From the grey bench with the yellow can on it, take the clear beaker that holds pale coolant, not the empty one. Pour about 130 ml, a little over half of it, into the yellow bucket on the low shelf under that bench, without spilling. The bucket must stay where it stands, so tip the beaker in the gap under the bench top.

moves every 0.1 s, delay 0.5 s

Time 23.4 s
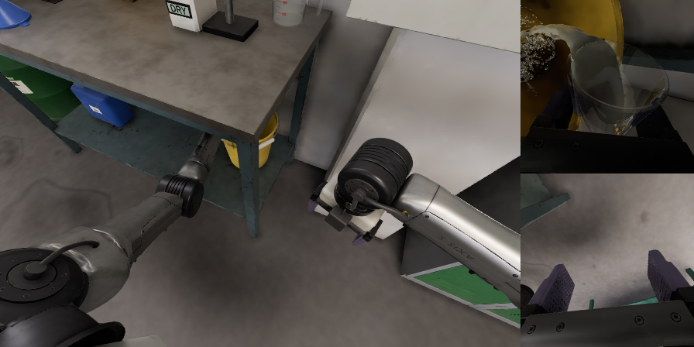C558 R539613292500600500574500433094e596572233 L491670425553560560564425518072e448636318

L501500500498500497500
L501499500498500498500
L500499500498500498500
L500499501498500498500
hold
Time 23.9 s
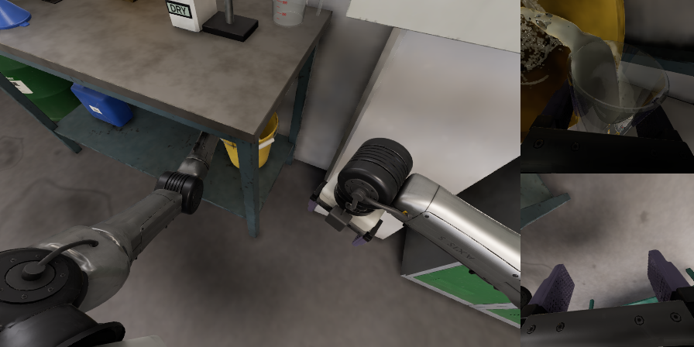C558 R539613292500600500574500433094e596572233 L491670425557560556559422524072e448634320

L500499500499500499500
hold
L499500500500500500500
L499500500503500503500
L499500501507500507500
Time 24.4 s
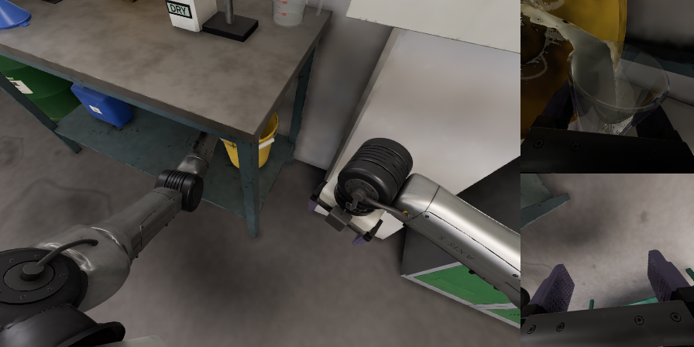C558 R539613292500600500574500433094e596572233 L491670425559560554556421526072e449633320

L500500501510500510500
L500499501512500512500e503510491
L500499500513500513500
L500496500513500513500
L499492501513500513500
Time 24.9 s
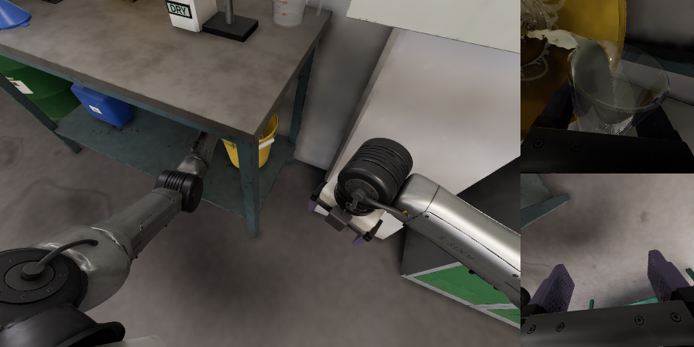C558 R539613292500600500574500433094e596572233 L491670425556560557559423523072e448634319

L499490502512500513500
L499488502512500512500
L499488501513500512500
L500489500513500513500
L500490500512500512500e506505493
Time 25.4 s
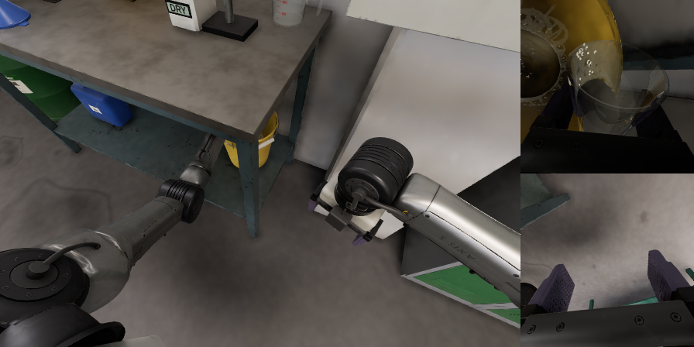C558 R539613292500600500574500433094e596572234 L491668426542557571577436506072e448639314

L500494501507500507500e505503495
hold
hold
hold
hold
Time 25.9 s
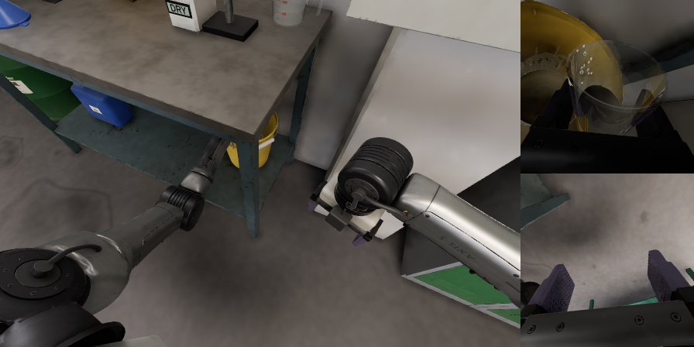C558 R539613292500600500574500433094e596572233 L490662426529547583590457493072e449642311

hold
L493500495500499500500
L486500489
L477501481500499501500
L469502475501498501500
